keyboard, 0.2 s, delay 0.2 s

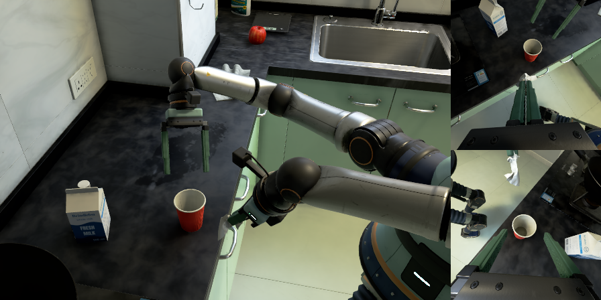R -89 642 714, 6 74 -67, -96 -15 -25, 80. L 21 601 528, -38 83 41, 60 -12 79, 2. Camera 782, 0 63 77, 100 0 0

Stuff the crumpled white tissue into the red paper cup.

R> d4 f17 w20 k8 e5 l3 L> d28 r8 s10 k4 q3 l6 x2
